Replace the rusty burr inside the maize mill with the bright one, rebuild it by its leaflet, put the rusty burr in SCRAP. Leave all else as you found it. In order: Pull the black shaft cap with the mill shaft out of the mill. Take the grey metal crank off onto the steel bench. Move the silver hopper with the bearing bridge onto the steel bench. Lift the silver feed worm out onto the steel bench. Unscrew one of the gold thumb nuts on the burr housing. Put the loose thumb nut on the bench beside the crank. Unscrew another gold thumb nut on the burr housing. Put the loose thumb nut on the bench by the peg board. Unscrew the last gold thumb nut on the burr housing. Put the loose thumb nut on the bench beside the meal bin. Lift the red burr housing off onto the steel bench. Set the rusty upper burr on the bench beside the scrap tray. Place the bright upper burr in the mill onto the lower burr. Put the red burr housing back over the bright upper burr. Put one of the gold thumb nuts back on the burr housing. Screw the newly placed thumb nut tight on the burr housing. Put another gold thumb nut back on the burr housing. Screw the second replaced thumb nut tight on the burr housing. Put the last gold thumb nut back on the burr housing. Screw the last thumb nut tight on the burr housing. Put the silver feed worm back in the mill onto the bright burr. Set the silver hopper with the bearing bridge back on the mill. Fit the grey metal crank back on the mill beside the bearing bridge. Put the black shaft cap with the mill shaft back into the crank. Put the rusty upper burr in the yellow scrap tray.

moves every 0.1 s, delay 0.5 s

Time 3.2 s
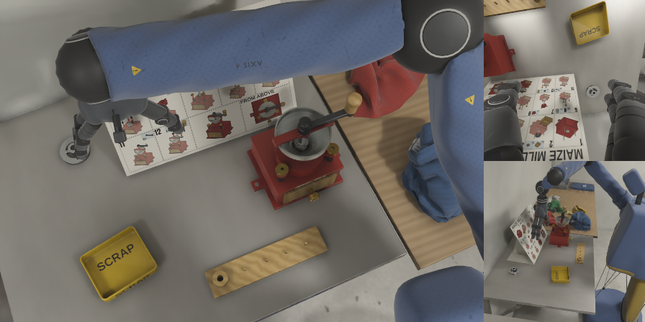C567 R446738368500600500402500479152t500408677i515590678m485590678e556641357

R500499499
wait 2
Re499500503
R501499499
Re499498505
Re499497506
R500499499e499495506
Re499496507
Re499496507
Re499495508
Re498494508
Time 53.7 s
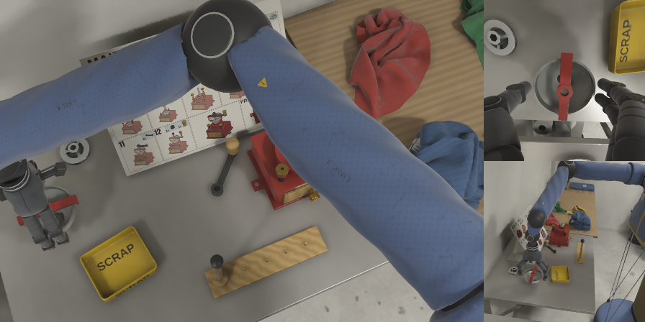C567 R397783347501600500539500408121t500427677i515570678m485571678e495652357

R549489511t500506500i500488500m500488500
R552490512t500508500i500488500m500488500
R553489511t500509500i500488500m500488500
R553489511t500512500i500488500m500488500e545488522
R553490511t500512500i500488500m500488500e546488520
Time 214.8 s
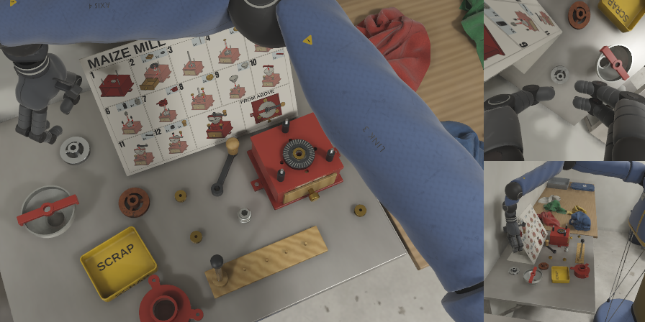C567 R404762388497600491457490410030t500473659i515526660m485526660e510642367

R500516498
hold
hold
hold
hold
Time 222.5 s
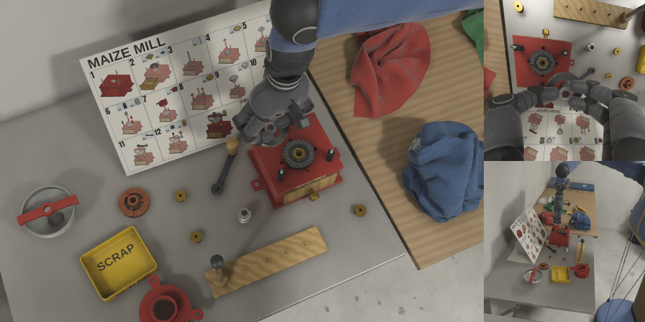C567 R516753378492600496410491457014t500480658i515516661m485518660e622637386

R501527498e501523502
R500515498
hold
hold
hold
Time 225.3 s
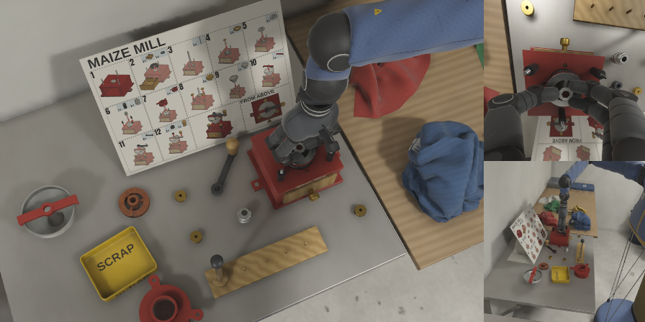C567 R528774377492600496410492458014t500480658i515516661m485518661e635651383

hold
R499498498
hold
Rt500504498i500495497m500497498
Rt500502499i500498499m500499499
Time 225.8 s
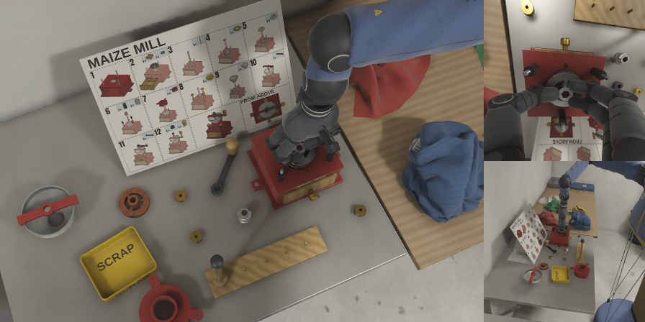C567 R528775378492600496410491458014t500480657i515516660m485517660e635651383

R500499499t500499500i500501500m500501500
Rt500498500i500502500m500502500
Rt500497500i500504500m500503500
Rt500496500i500504500m500504500
Rt500492502i500509500m500507500
Rt500492502i500507500
Rt500493502m500504500
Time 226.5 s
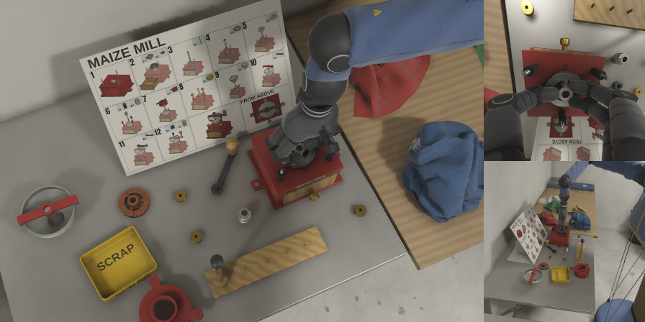C567 R528775377492600496410491458016t500479657i515517661m485518660e635651383

Rt500495501i500501500m500501500
R499498498
R499490498
R500480499t500499500
R500475499t500502500
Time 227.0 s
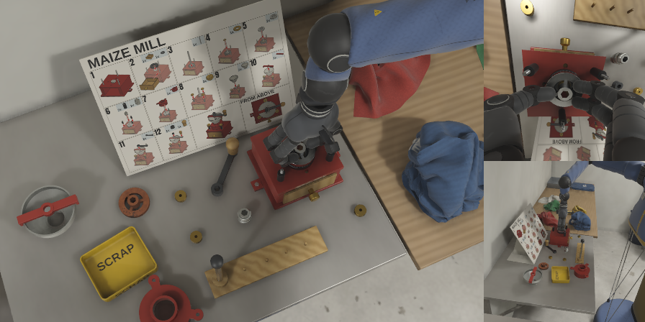C567 R528775378492600497409492458029t500473658i515524661m485525660e635651383

R499476498t500504500
R499484498t500504500
hold
Rt500502500
hold
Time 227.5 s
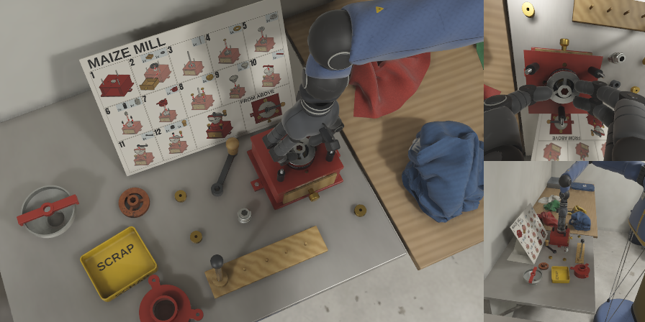C567 R528771378492600497409492458035t500468659i515526661m485526661e636650383

hold
hold
hold
R499493499501500498500
R499487499502500495500e486488504
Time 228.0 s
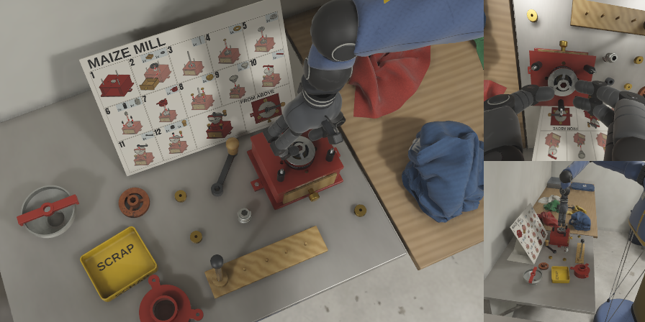C567 R528765377492600497410491458031t500472659i515526661m485526661e637647382

R498485498502500494500e482481504
R498487498502500495500e483482503
R499492498e490489501
R500495499501500498500e497495501
R501499499
hold
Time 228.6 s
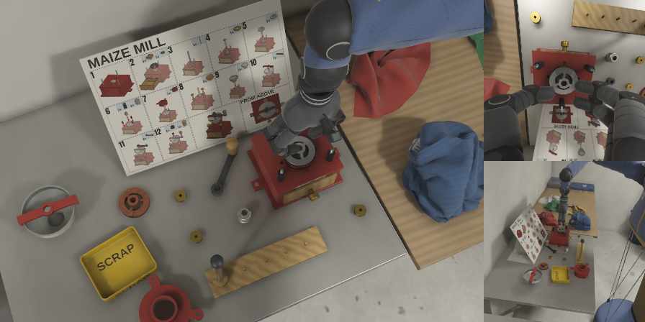C567 R528762378496600498409496458030t500473659i515525661m485526661e634645383

hold
Rt500492507i500508507m500507507
Rt500475516i500528517m500527517
Rt500451519i500550518m500550518
Rt500448512i500555510m500555510
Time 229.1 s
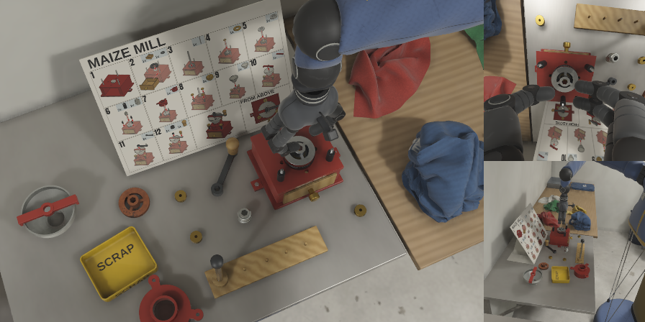C567 R528759378500600500409500458030t500473659i515526661m485526661e629639384

hold
Rt500479497i500520498m500520498
hold
Rt500495498
R499497498t500503499i500496500m500496500
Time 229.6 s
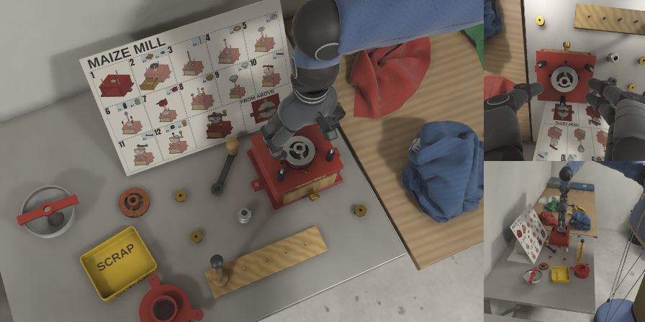C567 R528759377500600500409500458100t500439678i515561679m485561680e628639384

R498491496t500512500i500487500m500487500e500490499
R495485493t500512500e495478498
R486483482500501500500t500510500i500490499m500490499e487481501
R476485470t500507499i500490499m500490499e475487504
R468485463500502500500t500506500i500489500m500489500e465489506
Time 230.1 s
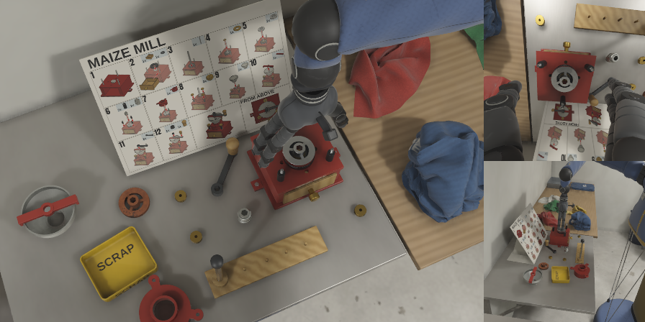C567 R528759377500600500409500458152t500409677i515591678m485591678e629639384

R464485458500502500500t500505500i500490500m500490500e461491507
R463483456499502500500t500506500i500495500m500495500e458492506
R464484455499502500500t500507500i500497500m500497500e455490504
R463485455499503500500t500499500i500497500m500497500e448479499
R463488456t500499500i500499500m500499500e446472495
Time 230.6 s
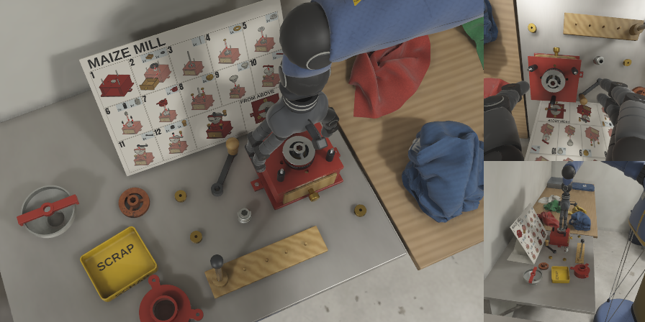C567 R521753369500600500409500459126t500425677i515573678m485573678e622631385

R462490456500502500500t500501500e444478494
R463493455500502500500t500505500i500496500m500496500e447492496
R463496455499503500500t500504500i500499500m500499500e447499495
R463498455t500504500i500497500m500497500e446501493
R462499455499502501500t500501500i500502500m500502500e446502490
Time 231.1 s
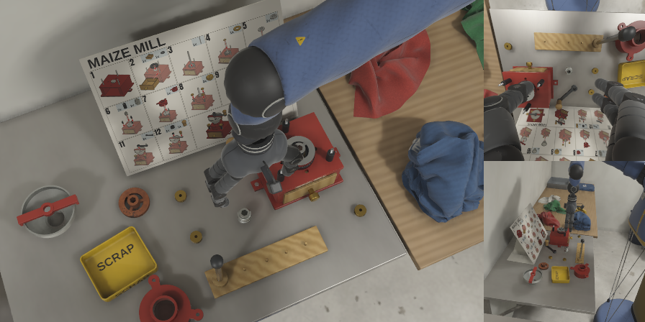C567 R502745347500600500407500464112t500430677i515565678m485565678e596623387

R462499454500502501500e446501488
R462499453500503500500t500499500e445503486
R463500455e448505485
R467504460499502501500e454509484
R473510468500502501500e462512487
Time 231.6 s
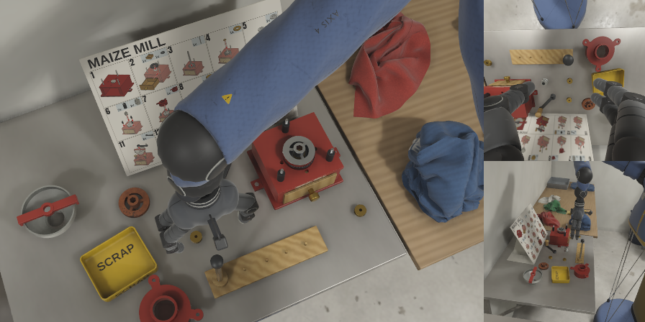C567 R480743322501600500405501468105t500435677i515563678m485563678e558616381

R483522478e472521494
R491533488e481527499
R496539495e488531503
R500541498e492534505
R500541498e493535505
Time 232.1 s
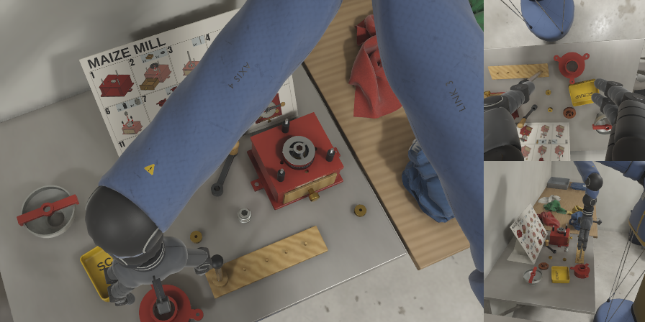C567 R463745302501600500404500472108t500434677i515564678m485564678e533617374

R500540499e494532503
R500537498e496536504
R500530499e501536506
R500517499
hold
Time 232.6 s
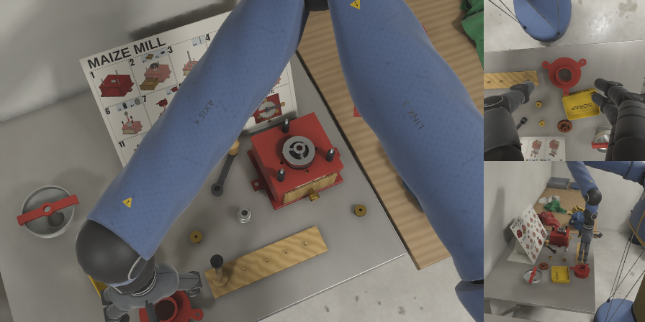C567 R460764298501600500404501472108t500434677i515564678m485564678e522630372

hold
hold
hold
hold
hold
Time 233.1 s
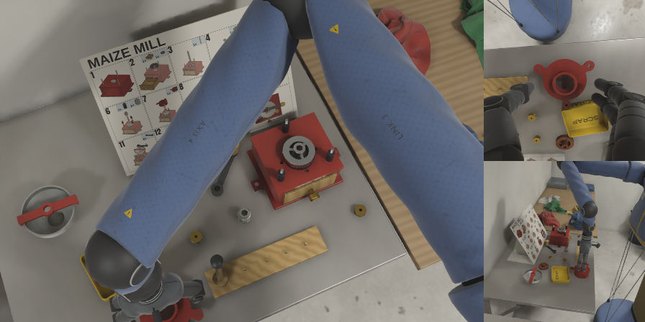C567 R460779298500600500404500472108t500434677i515564678m485564678e519646373

hold
R500499499
hold
R500500499
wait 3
R500508498
R500518498
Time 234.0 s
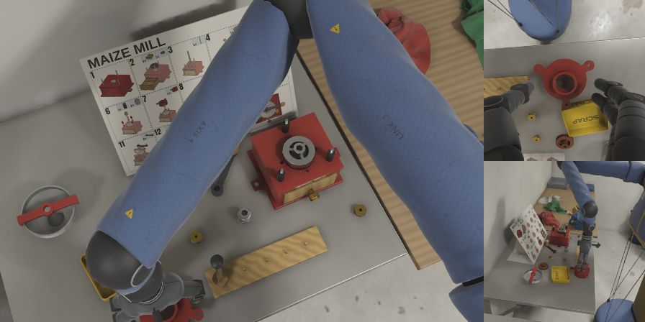C567 R460779298500600500404500472108t500434677i515564678m485564678e519646373

R500523498
R499522499
R500520499
R500517498e499512500
R500509498
hold
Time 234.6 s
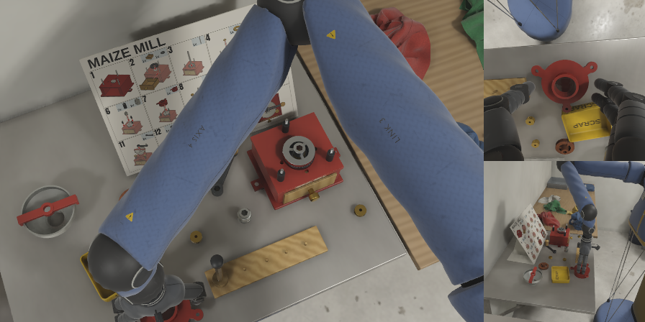C567 R460784298500600500404500472108t500434677i515564678m485564678e519649373

hold
R500499499t500505500i500496500m500496500
Rt500506500i500495500m500495500
Ri500495500m500495500
Ri500495500m500495500
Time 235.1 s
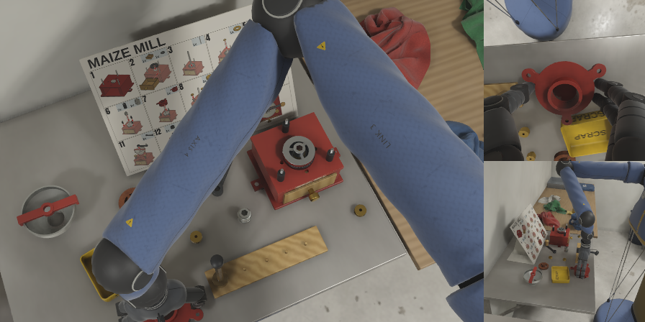C567 R460792298500600500404500472108t500434677i515564678m485564678e517656373

Ri500495500m500495500
Rt500501500i500495500m500495500
Rt500502500i500499500m500499500
Rt500499500
Rt500509500i500493500m500493500
Rt500519499i500484500m500484500
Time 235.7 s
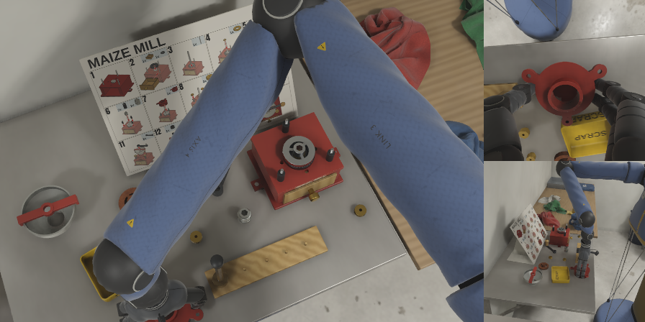C567 R460792298500600500404500472097t500439677i515559678m485559678e517657373

Rt500527497i500479498m500479498
hold
Rt500527497i500478498m500478498
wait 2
R500486499
R500472499
R499463499
R499460499e507472502
R499459499e506468501
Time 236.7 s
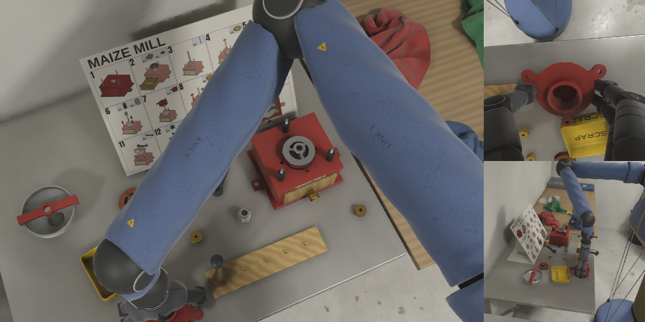C567 R460793297500600500404500472090t500442677i515555678m485555678e517657373

R499460499e507470501
R500460499e509470501
R501462500e511475502
R503457504e516470503
R507454508e522467504
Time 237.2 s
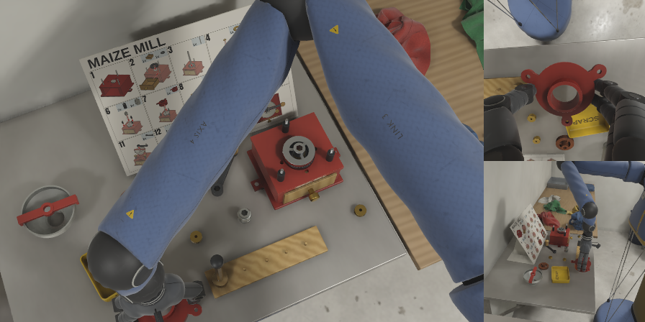C567 R460778298500600500404500472090t500442677i515555678m485555678e519648373

R514455514e532467507
R520456521e542469511
R526466531e551477515
R531480537e557487517
R535491541e560495517
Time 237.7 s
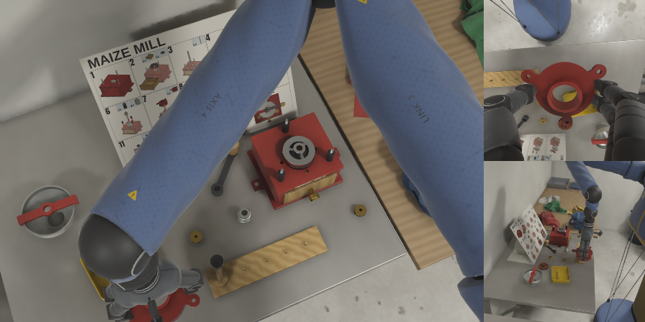C567 R461757299500600500404500472090t500442677i515555678m485555678e524631374

R537496542e562500516
R537498542e562502514
R537499542e562503511
R537501543e563505509
R537504543500500500500e561508505
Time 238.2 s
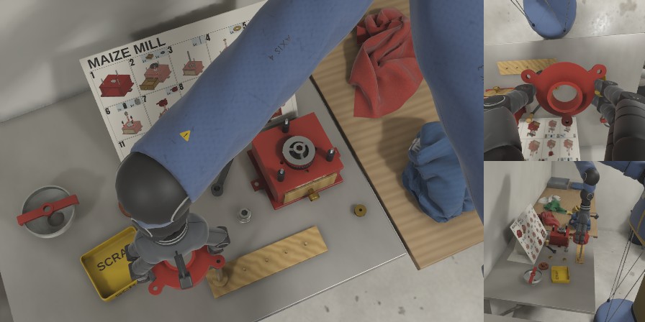C567 R474741314499600500404499472090t500442677i515555678m485555678e547618380

R536507542e558510503
R536508541e557511501
R537510541e553512498
R536510541e553513497
R536510541e550513495
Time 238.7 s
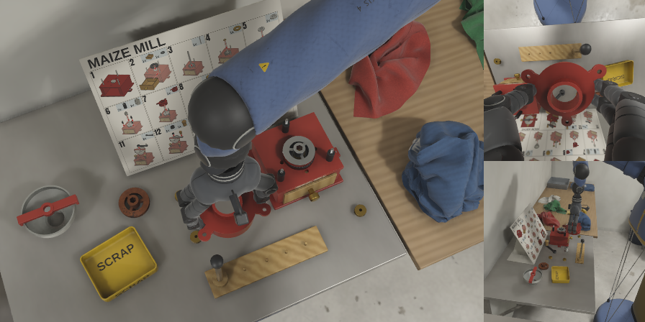C567 R496742340500600499404499472090t500442677i515555678m485555678e586620387

R536511540e548514494
R533513537e541512493
R528515532
R518521521
R509528511
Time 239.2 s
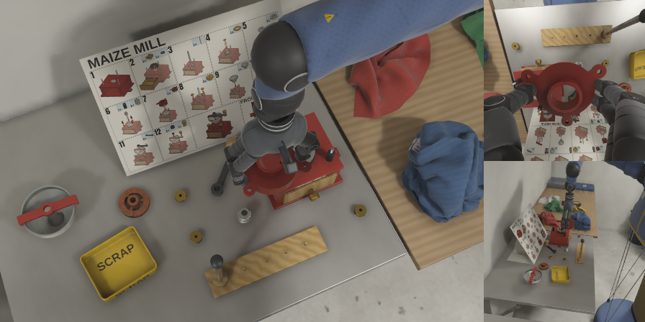C567 R514748360499600498404499472090t500442677i515555678m485555678e609624386

R503531503
R500526500e497516504
R500514498e499509502
Re501503500
hold
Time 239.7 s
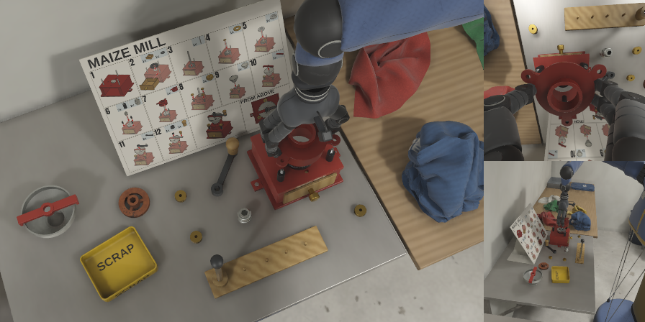C567 R528758376500600498404499472090t500442677i515555678m485555678e627631384

hold
hold
hold
hold
hold
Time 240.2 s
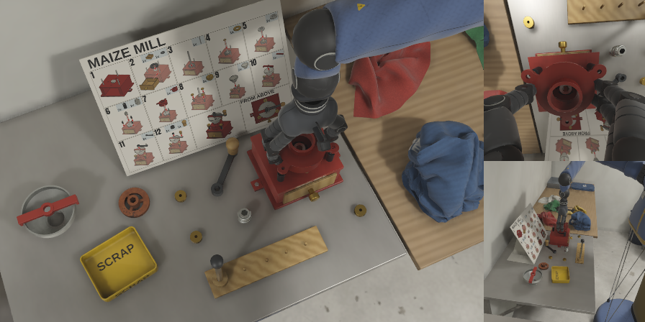C567 R529768377500600499404500472090t500442677i515555678m485555678e626638385

R499497498
R498497498
R498498499501500500500
R499500499
R500502498
R500503498
R499503499
R499502499
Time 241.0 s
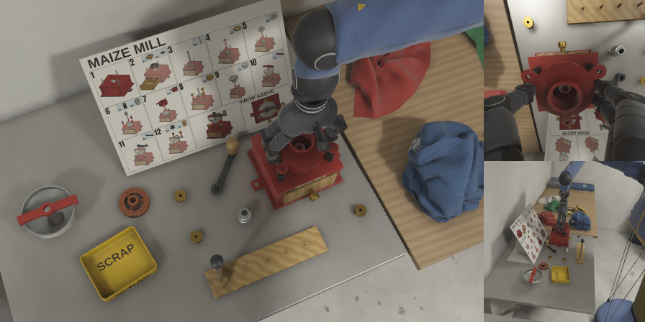C567 R528768377500600499404500472090t500442677i515555678m485555678e626638385

R500502499
R500502499
R499502499
R499502498
R499502498
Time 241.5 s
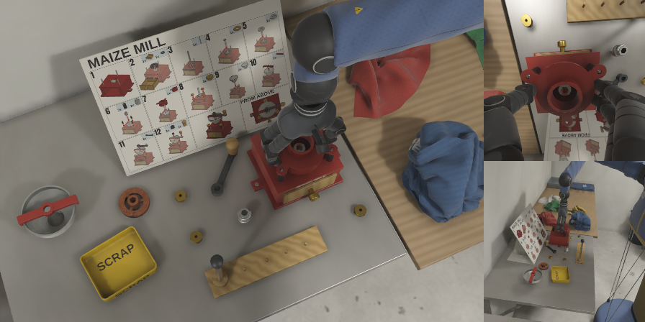C567 R528770377500600500404500472090t500442677i515555678m485555678e625639386

R500497499
hold
hold
hold
hold
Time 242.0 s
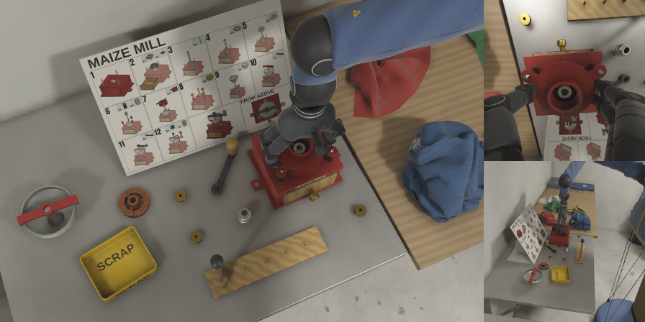C567 R528772377500600500404500472090t500442677i515555678m485555678e625640386

hold
R499498499t500519499i500485499m500485499
Rt500505500i500496500m500495500
Rt500499500i500501500m500501500
Rt500498500i500502500m500502500
Rt500497500i500503500m500503500
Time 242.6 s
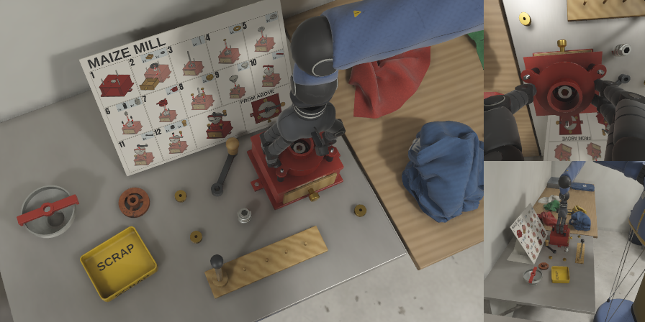C567 R528772377500600500404500472090t500442677i515555678m485555678e625641386

Rt500497500i500505500m500505500
Rt500493500i500509500m500508500
Ri500507500m500506500
R500499498t500497500i500504500
hold
Rt500501500
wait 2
